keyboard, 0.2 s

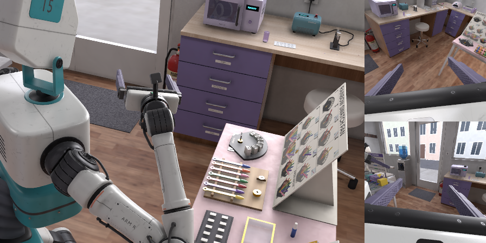R -49 613 1182, -20 7 98, 97 12 19, 128. L -466 658 1576, 80 50 34, 51 -24 -82, 128. Base. Camera 963, 5 53 84, 100 -9 0

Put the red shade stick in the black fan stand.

B 11 0 0.0
